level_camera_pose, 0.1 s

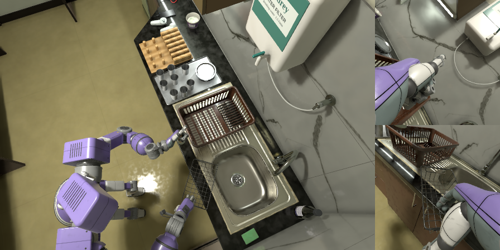R -58 1318 35, -19 97 12, 71 5 70, 82, tips 15 -2 124, 21 95 126, 4 96 125, -12 96 122. L -3 1153 353, 97 -5 -23, -23 5 -97, 0, tips 65 -95 80, 22 -40 60, 5 -39 60, -12 -37 51. Base. Camera 2293, -2 94 35, 100 2 0
R486830259481597512571505570082t500500500i500500500m500500500r500500500 L499788338597495477477505403000t500500500i500500500m500500500r500500500 B500500500

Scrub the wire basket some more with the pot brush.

R486830257479597515581509558082i500501499 Lt499499500i500497497m500496496r500498498
